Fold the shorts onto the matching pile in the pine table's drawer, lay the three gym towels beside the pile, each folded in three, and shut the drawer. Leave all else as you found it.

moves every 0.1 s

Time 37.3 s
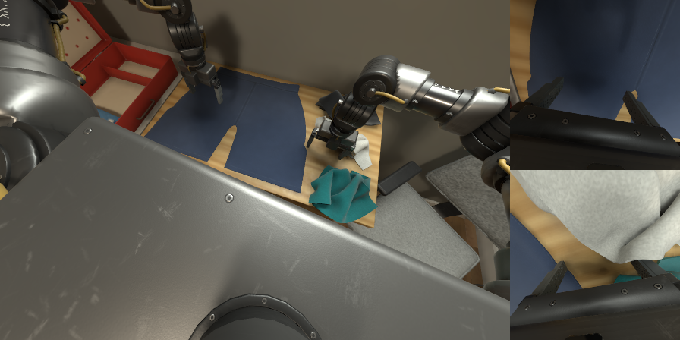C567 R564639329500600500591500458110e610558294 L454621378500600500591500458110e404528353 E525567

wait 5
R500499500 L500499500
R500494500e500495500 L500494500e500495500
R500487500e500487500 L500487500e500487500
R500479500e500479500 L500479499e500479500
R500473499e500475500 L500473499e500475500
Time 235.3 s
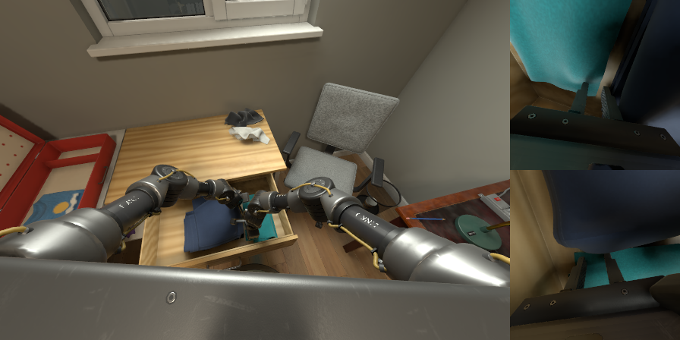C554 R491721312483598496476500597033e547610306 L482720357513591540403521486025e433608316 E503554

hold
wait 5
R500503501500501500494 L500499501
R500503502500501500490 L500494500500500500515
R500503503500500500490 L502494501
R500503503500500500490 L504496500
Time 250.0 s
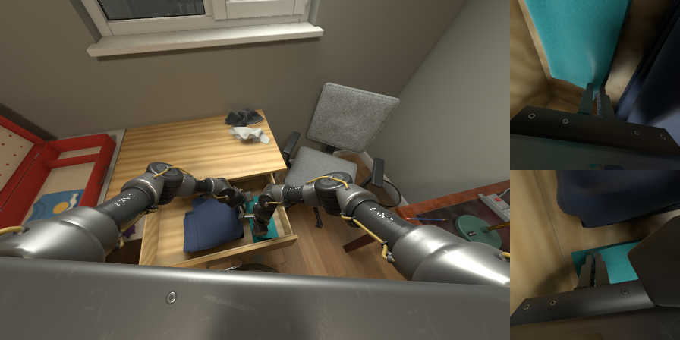C554 R500716312481597487476508597004e558608309 L489715354523590537405529488009e431607316 E503554

R499501500 L498502499
hold
hold
hold
R500499500500500500514 L498499499500500500510
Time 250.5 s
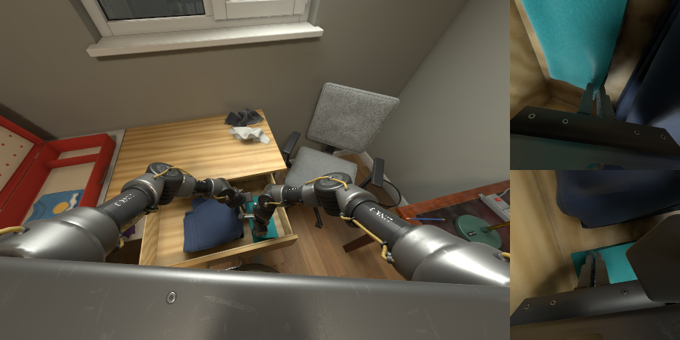C554 R499716312481597487476508597004e558608308 L489716354522590537405528488009e431607316 E503554

R500499500500500500530 L495499498500500500519
L493500498
L493500499
R501495500 L494496499
R502490500 L495491499
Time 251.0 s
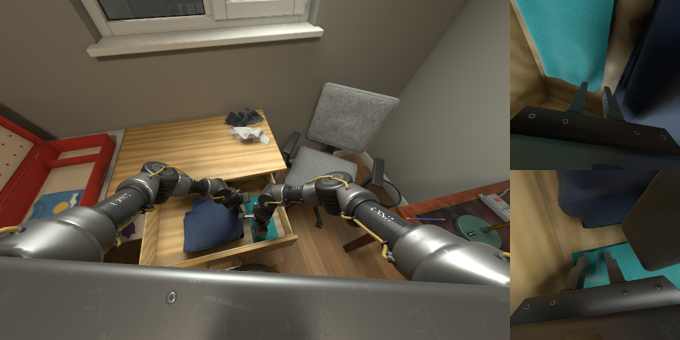C554 R500714312481597487477508597034e558608309 L486714353522590537405528488028e427606316 E503554

R505482501e511488510 L495484499
R507474501e516483513 L493478499
R510463502e522477516 L490469497
R511454502e525473517 L487462497
R512450503e525470517 L486458497
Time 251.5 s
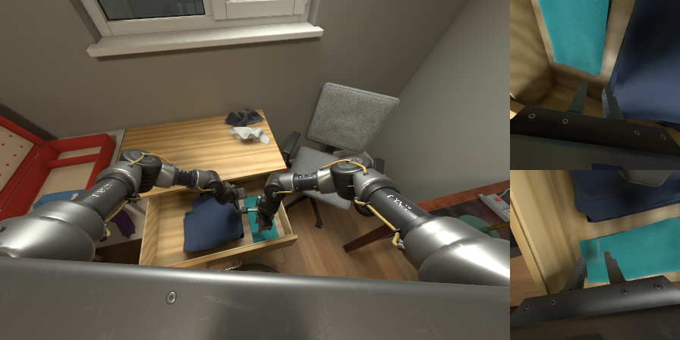C554 R504697313481597488477508597034e568598316 L481699352522590537405528488028e417597320 E503554

R512451503e522470515 L486460497
R510459502 L488466497
R508468501 L490473498e486480505
R504482500 L495485499
hold
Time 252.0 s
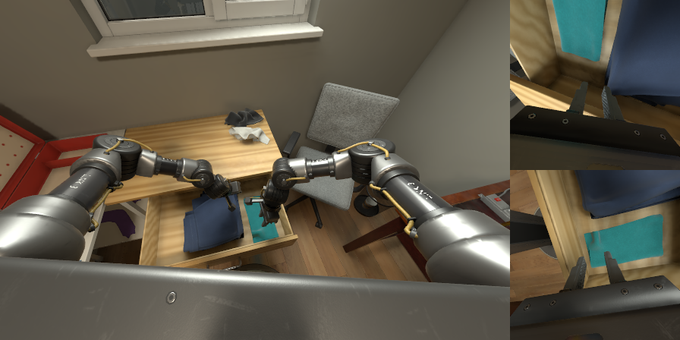C554 R508681314481597488477508597034e576587321 L476686351522590538405528488028e407586324 E503554

hold
R500500500
hold
R498503502500500500503 L499498499500499499500
R494509506501500499500 L498496498499497498500
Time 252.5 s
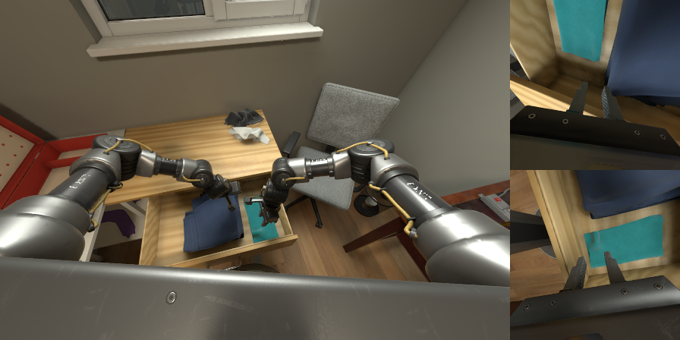C554 R508681314481597487477508597034e576587321 L476686351522590537405529488028e407586323 E503554

R489518509502500498506 L495493496497495497500
R484526513503500497500 L493489495496494496500
R483531514504500496505 L492487495496493495503
R484533514505500496500 L493487494496492494500
R487534513505500496504 L493486494496492494500
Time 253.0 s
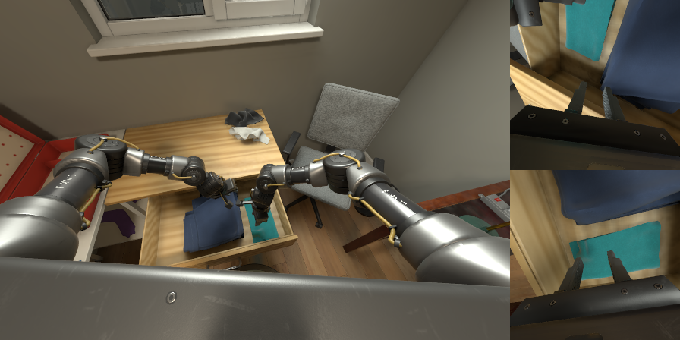C554 R500696321487599493477504597049e562594318 L472680348526590534410536473031e400584322 E503554

R489534512505500496500 L492487494496492494500
R491535509504500497500 L493487494495492494500
R492537508 L493487493495492494500
R495533506 L492486494496492495500
R496526504501500500500 L492486494496492495500
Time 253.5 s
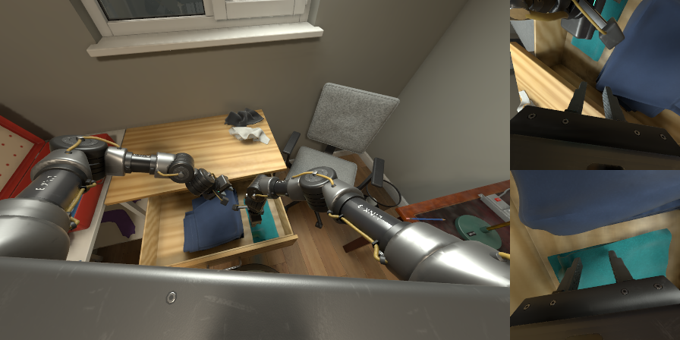C554 R496714325491600497477501597049e546603310 L468673345530590532419542458031e391581319 E503554

R499517498 L493487494495492494500
R501508491 L493487494495492494500
R504503486 L493487494496492494503
R504501484e511500504 L493486493496492495500e486491494
R504501483 L493486494496492495500e487490495
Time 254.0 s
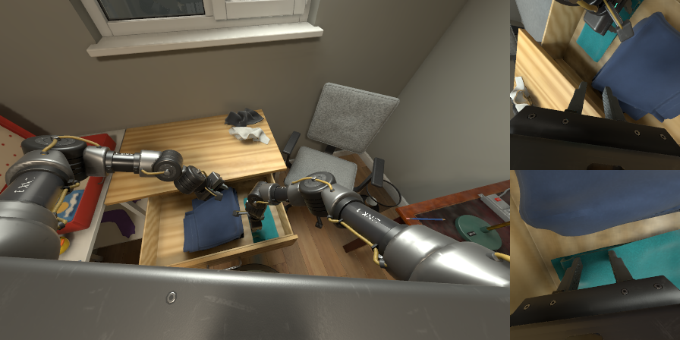C554 R497717320491600497477500597049e546606308 L464665342535589529431546444031e383578315 E503554

R504500484 L493486495495492494500
R504500484 L492487494495492494500
R504500484 L492487494496492494500
R504493488 L493487494496492495500
R503481494 L493487494495492495500
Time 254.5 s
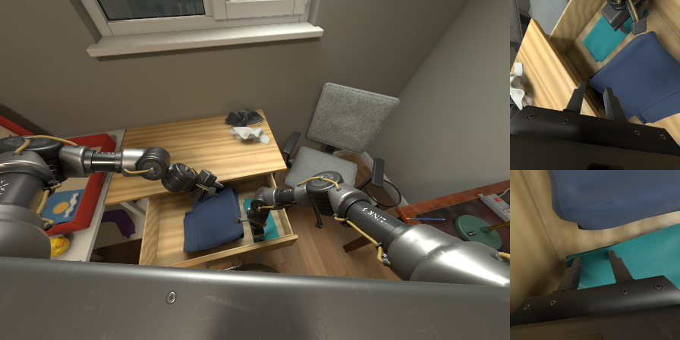C554 R499715313491600498477500597049e552607309 L461659339540587528445547431034e376574311 E503554

R505469504500500500491 L493486495496492494500
R507459512 L493486495496493494500
R509453517 L493488495496493495503
R509451518e516466521 L495490495497495496500
R508463514 L497494497498497497500
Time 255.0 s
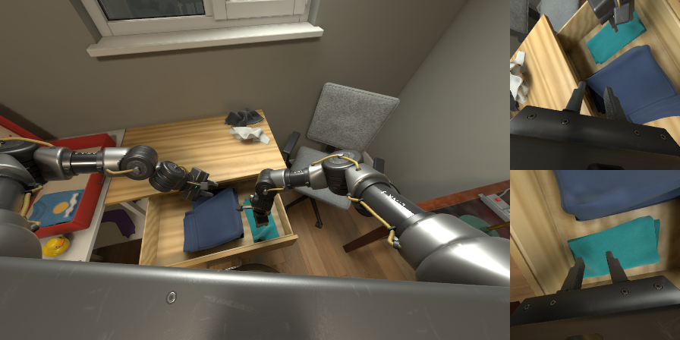C554 R502696318491600498477500597040e561594318 L457653337544586527457547423035e369571305 E503554

R504481508
R501496502
L500500500
hold
hold
hold
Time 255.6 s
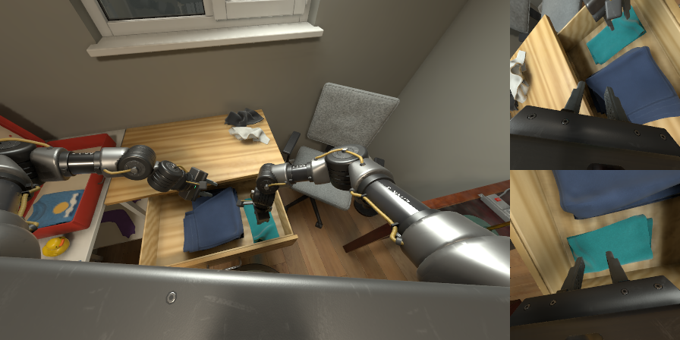C554 R503691320491600497477500597040e562591320 L457652336545585527459546422037e368570305 E503554

R495501507502502502495
R489504515504505504487
R483509524507508506500
R479514530509510507491
R479518532510512508500
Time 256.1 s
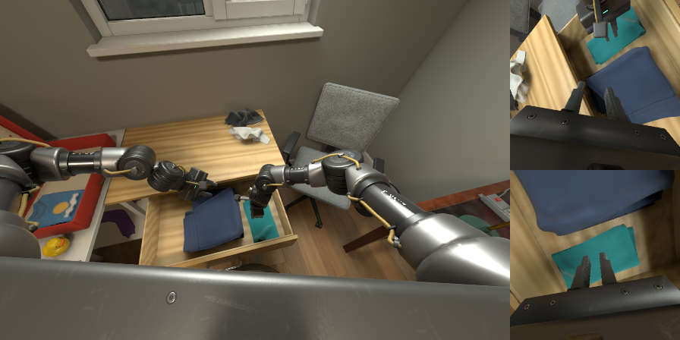C554 R495695331483598509489489599018e561594318 L457652336545585527459546422037e368570305 E503554

R481522531511512509492
R484525529511512509500
R487528528511512509496e490522485
R490530526509510507500
R493532523507507505495
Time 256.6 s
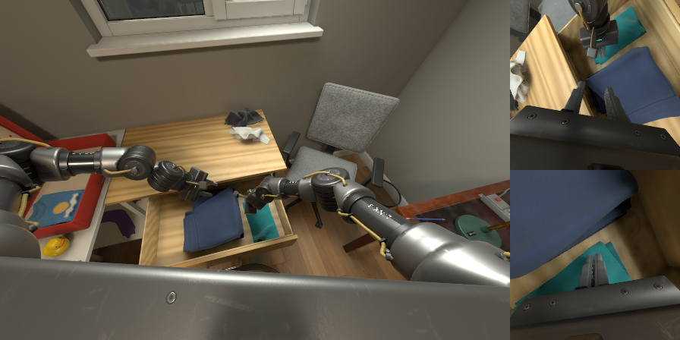C554 R488710345473592529511473596000e555605311 L457652336545585527459546422037e368571305 E503554

R495530516504504503500
R497525511
R498514509
R499504509
R499500510
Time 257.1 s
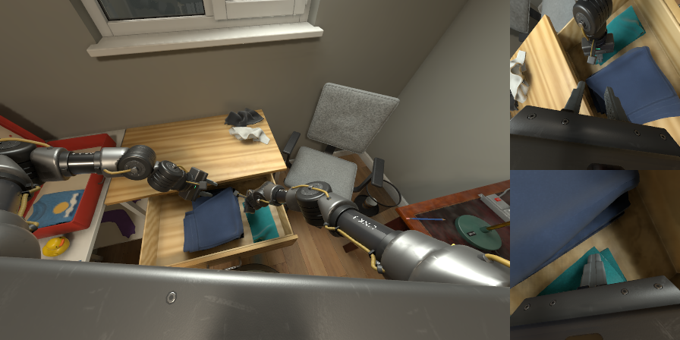C554 R487718351473591532513471595000e544611303 L457652336545585527459546422037e368571305 E503554

R498500509
R497501509
R498499509
R498492505
R499483503
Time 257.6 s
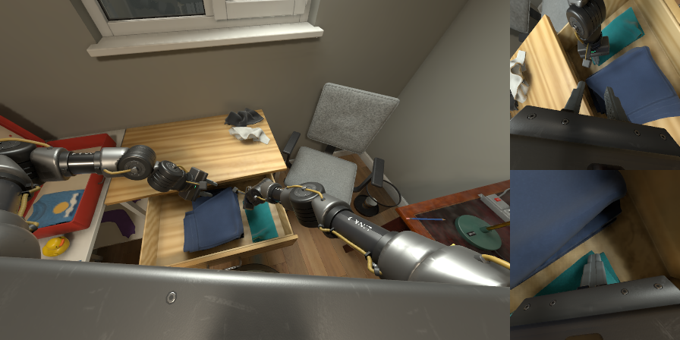C554 R486716355472591532513471595000e539611302 L457652336545585527459547422037e369571305 E503554

R501471501
R503459501e537474530
R508450502e540468531
R512450502e538469526
R510466502e525479515
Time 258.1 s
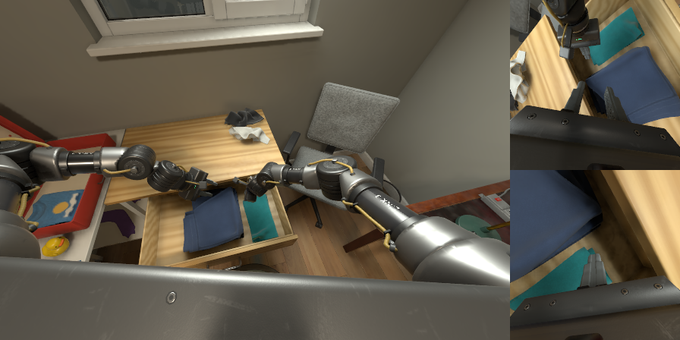C554 R489696356473591532514470594000e557598316 L457652336545585527459546422037e368570305 E503554

hold
hold
hold
R500500500
R502496500500502501510 L501499500499498500500
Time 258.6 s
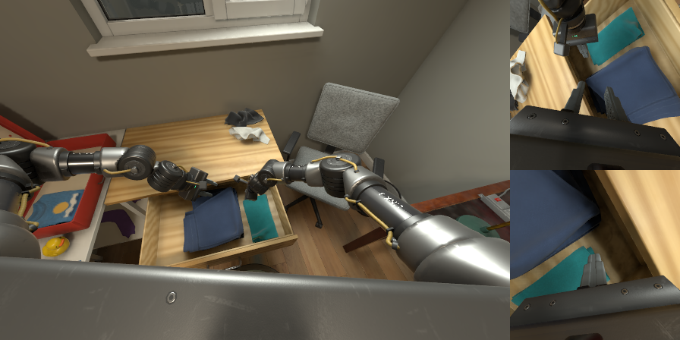C554 R490693356473591532514471595000e559596317 L457652336545585527459546422037e368570305 E503554

R505488501500506501506 L502498499499497498500
R510479502499510502509 L502496498498495497500
R513470503498515502500 L502495497496493495500
R515465504498518503505 L503494498495491494500
R515466504499518503500e516487506 L504494498495491494500
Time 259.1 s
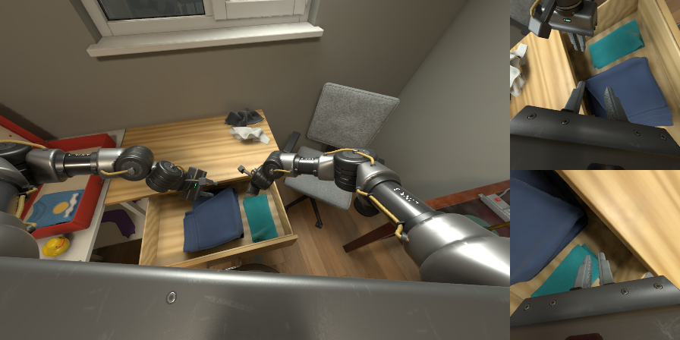C554 R495679357477590536537474589013e567592319 L458650335548584527472544415037e367571303 E503554

R515470504499518503505e513489505 L504494498495491494500
R513473504498519503500e508491504 L503494498495491493500
R512481504497519503503 L503495497496491493500
R510486505498519503500 L503494498496491494500
R510491504498519502500 L503495498495492494500
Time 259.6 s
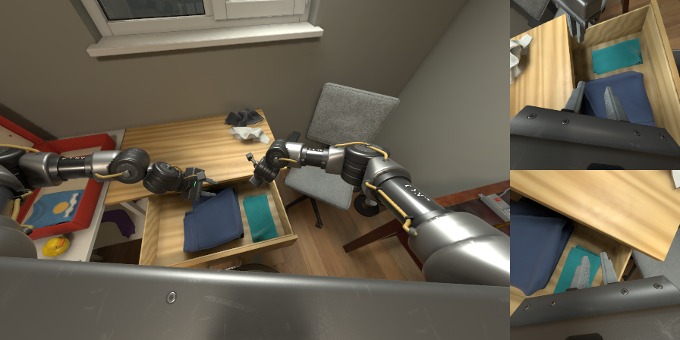C554 R502668359485590540566479573021e572589321 L460647334553580529491539408037e365571301 E503554

R510493504498519503500 L503495498495492494500
R509495505498519503503 L503495498496492494500
R509495506498519503500 L503495498496492494500
R508495506499518502500 L503495498496492494500
R508495507499518502500 L502495499496492494500
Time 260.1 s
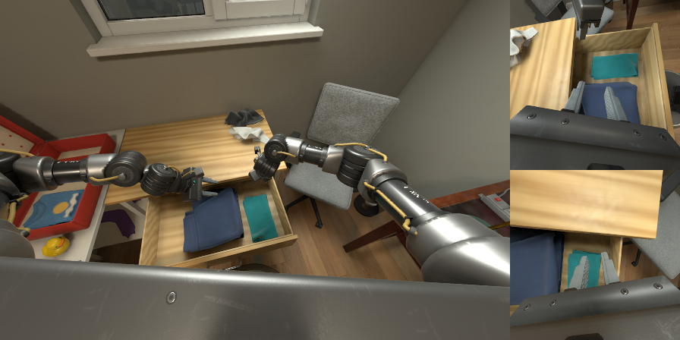C554 R506665362494591541587485547024e570590320 L461645333557576530508531405037e363572298 E503554

R508496507498519503504 L502495499496492494500
R508496508498519503500e492497502 L502495498495492494500e498498498
R507496509498519503500 L503495498495492494500
R507496510499518503500 L503495498496492495500
R506496510499519503503 L503496499496492495500
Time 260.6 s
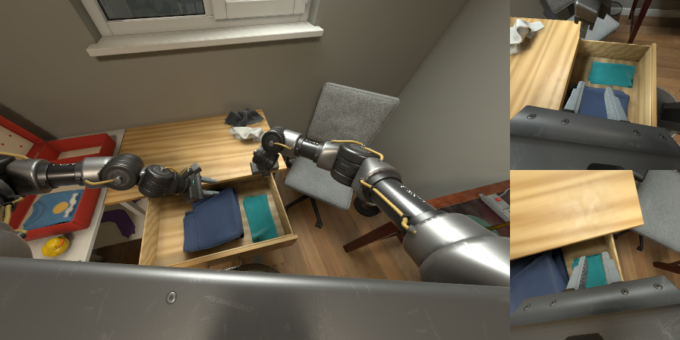C554 R510663367502592539598491516031e567589320 L463642333560573533525522406037e362572296 E503554

R506497510498519503500 L503496499496492494500
R505497511498519503500 L502496499496492494500
R504498511498518503500 L502496498496492494500
R503498512499518503503 L502495499495492494500
R503498512499519503500 L502496499495492494500
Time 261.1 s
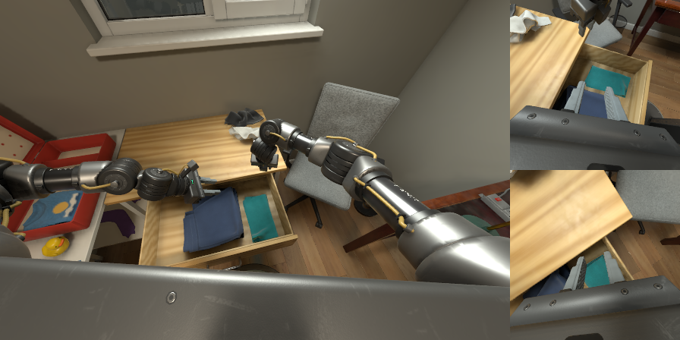C554 R512662372508594534599497486034e560588321 L464640332562570536539512409037e361573294 E503554

R503499512498519502500 L502496499496491494500
R501499513498519503500 L502496499496491494500
R500499512499516503500 L501496499496493495500
R500499509499513502500 L501497499497495496500
R500500506500508501503 L501499499498497498500
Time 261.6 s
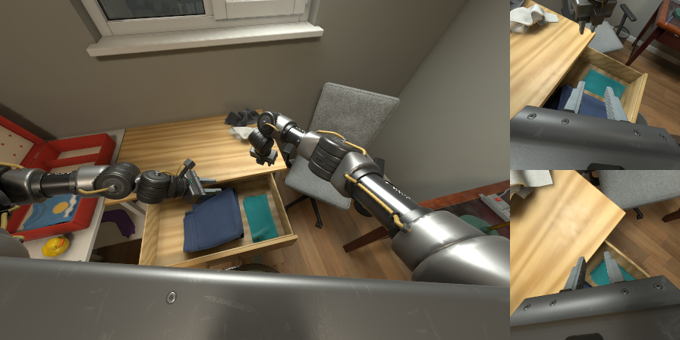C554 R513662378514595527589500455034e550584321 L464638332563566540552501415037e360575292 E503554

L501500500499498499500
R500500500500501500500
hold
hold
hold
hold
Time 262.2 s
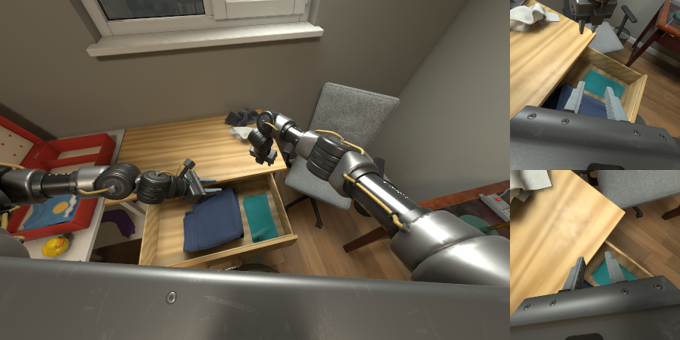C554 R513662379514595527589500453037e549584321 L464638332563566540553500415037e360575292 E503554

R501500500 B503500500
B513500500
B527500499
B540500499
B550500499
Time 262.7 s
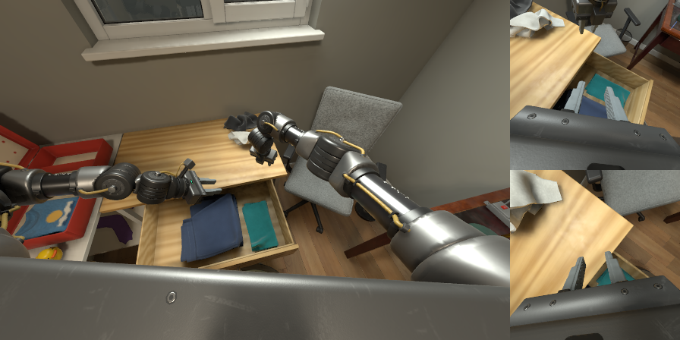C554 R513662379514595528589500454037e549584319 L464638332563566540553501415037e360575290 E503554

B558500499
B560500500
B560500500
B554500500
B546500500
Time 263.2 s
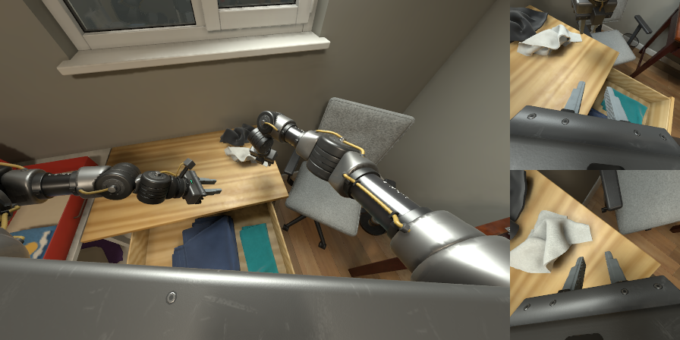C554 R513662378514595527589500454037e549584318 L464638332563566540553500415037e360575289 E503554

B535500500
B522500500
hold
hold
R500501500 B500500500
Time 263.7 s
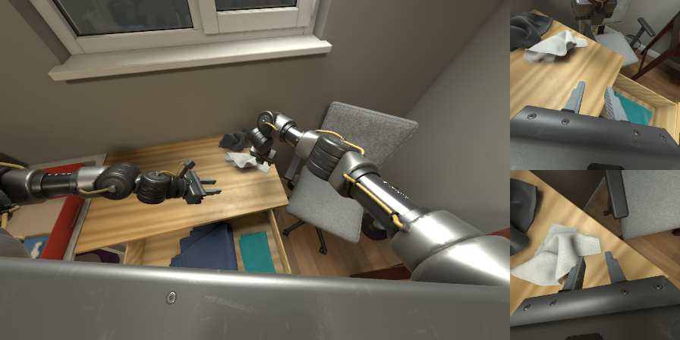C554 R513662379514595527589500454037e549584322 L464638332563566540553500415037e360575293 E503554

R500509507500501500500
R499517514500502500500
R498521515
R499521511501502500500
R499521506
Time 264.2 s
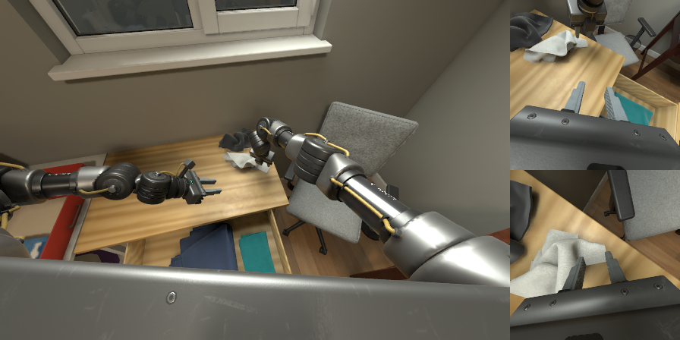C554 R513670384515595527587500451037e539583319 L465638332563566540553500415037e360575292 E503554

R499522503501501500500e481508490
R500523502e489511491
R501521502e494511493
R500516501501500500500e496509494
R499508500
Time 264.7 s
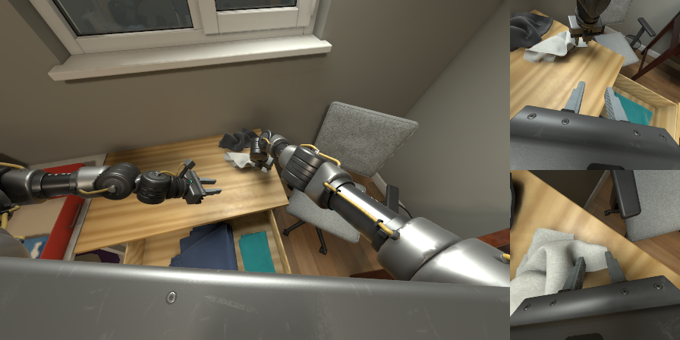C554 R512680385516595527587500450037e532587315 L464638332563566540553500415037e360575292 E503554

R500503499501500500497
hold
hold
R501501500
hold
hold
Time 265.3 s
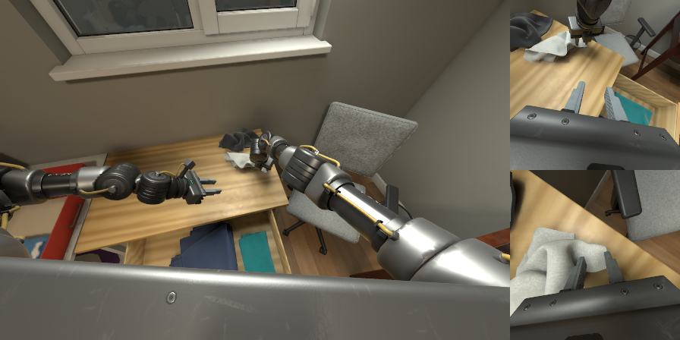C554 R512681385515595528587501450034e533588315 L464638332563566540553500415037e360575292 E503554

hold
R499500502501500502492e507504501
R498500502502500503490e513506502
R497500501501500503490e510506501
R498501500500500501490e503503500
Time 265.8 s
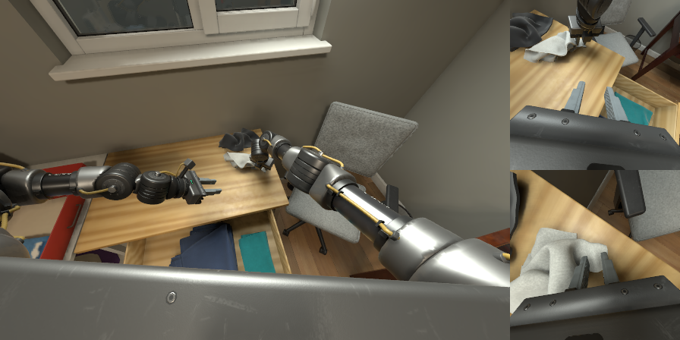C554 R511681386512595530587504450016e536590315 L464638332563566540553500415037e360575292 E503554

R497500500e498501499
R497500501500500500494e498501499
R497500501e498500499
R498501502500500500495e498501498
R498501502e497501498
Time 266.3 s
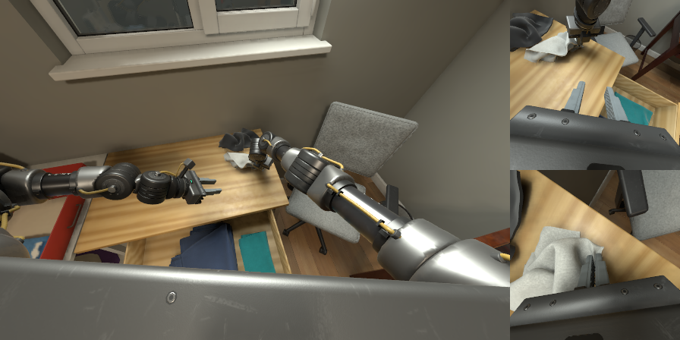C554 R510681386512595530587504450004e535590315 L464638332563566540553500415037e360575292 E503554

R498501501e498501499
R498500501e499501499
R499499501e501501500
R500493500e510504502
R501485500e520508503
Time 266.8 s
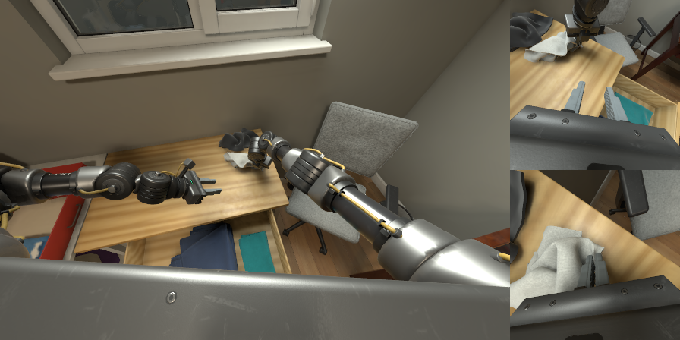C554 R509679387512595530587504450004e536591314 L465638332563566540553500415037e360575292 E503554

R501475500e524507504
R501470500
R501478500
hold
hold
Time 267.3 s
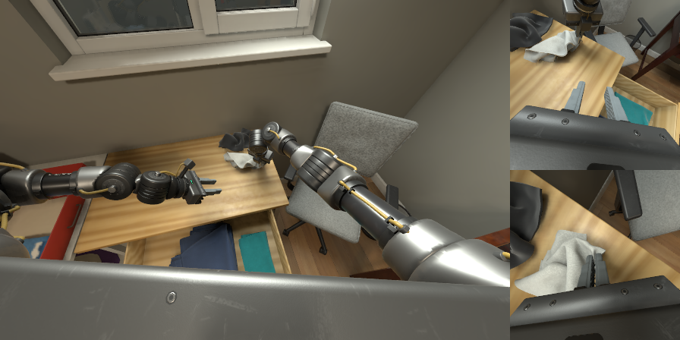C554 R509670387512595530587504450004e544593316 L464638332563566540553500415037e360575292 E503554

hold
hold
hold
hold
R499499500
hold
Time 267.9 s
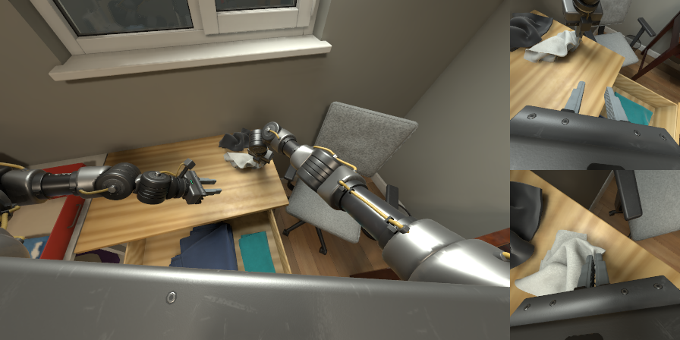C554 R509670387512595530587504450004e544592316 L464638332563566540553500415037e360575292 E503554

hold
hold
hold
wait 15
R500492498502497500500
R501482497503492500500
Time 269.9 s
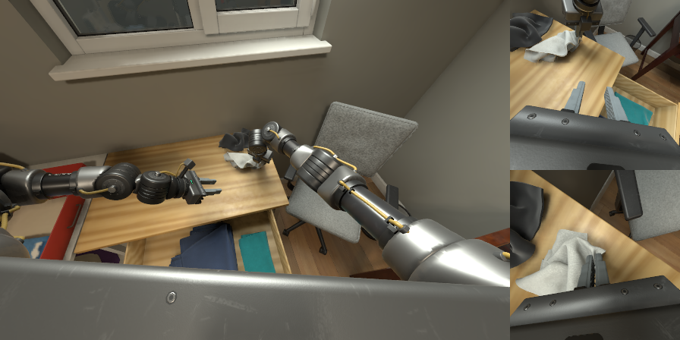C554 R509668386512594531587505452004e546593316 L465638332563566540553500415037e360575292 E503554

R502471495505487501500
R502463493506484501500
R503460492507483501500
R502461493508483501500
R501464493508482501500
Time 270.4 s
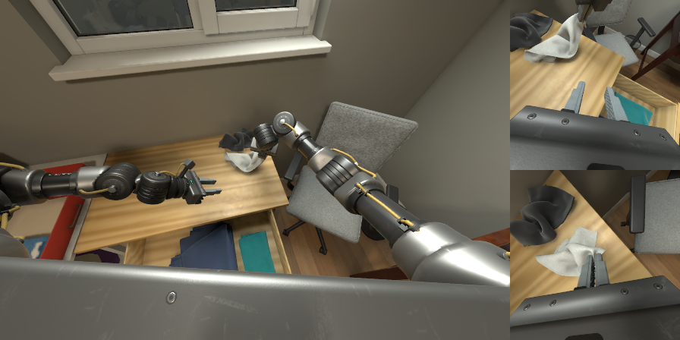C554 R510652384502591542596510474004e560599315 L464638332563566540553500415037e360575292 E503554

R500465493507482501500e521499501
R500468492507482500500e522492505
R499469492507481499500e524485508
R499472491506481497500e526477511
R499473490505481496500e525471513
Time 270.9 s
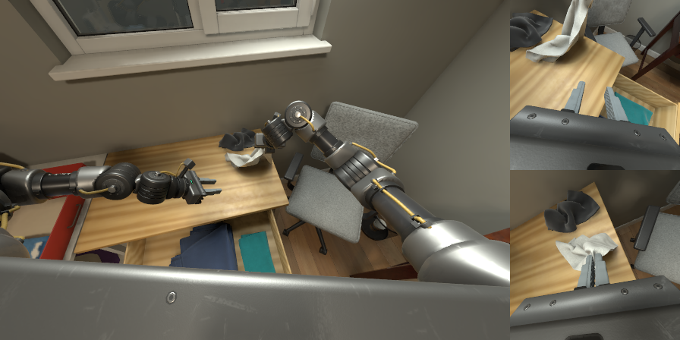C554 R510634379486584553599510511004e572594318 L464638332563566540553500415037e360575292 E503554

R499475490505481495500e524470512
R499475490505481495500e523469510
R499476490505482495500e522467509
R499477490505482496500e522468507
R499478490505481496500e522469505
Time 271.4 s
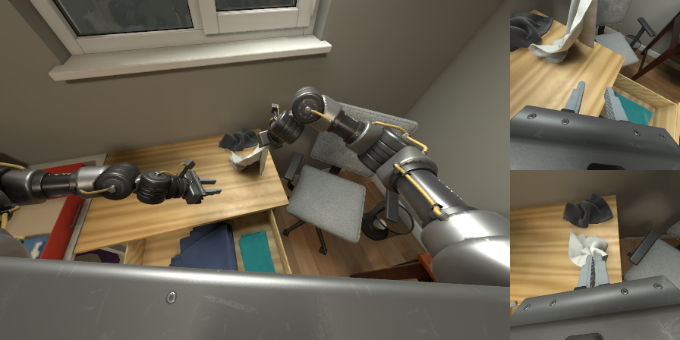C554 R509622374475580555591499542004e584578323 L464638332563566540553500415037e360575292 E503554

R498479490505481495500e521465505
R498480489505481495500e518466503
R498481489505481495500e517473501
R498482488505481496500e516483498
R499484488505482496500e513490497
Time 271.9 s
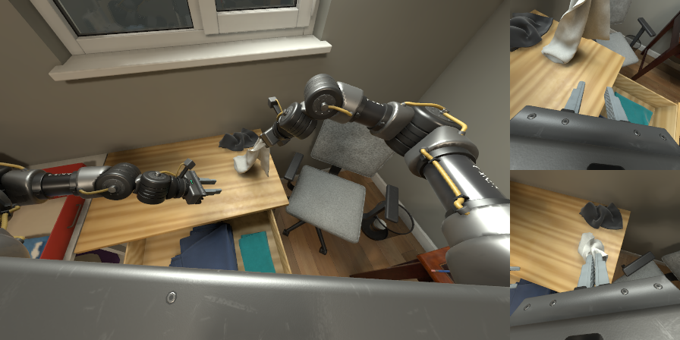C554 R508612369464578552572487569004e593564324 L464638332563566540553500415037e360575292 E503554

R500485488506482496500e514493496
R499486487505481496500e515492497
R499486487505481496500e513493497
R499487486504481497500e512495496
R499487486504481497500
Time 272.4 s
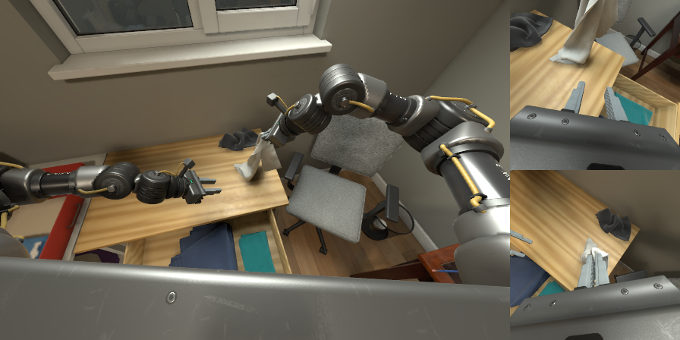C554 R508604362453576545545476586004e600559322 L464638332563566540553500415037e360574292 E503554

R499487486504481497500
R499489485504481497500
R500490484504481497500
R500490484504481497500
R500491484505481497500
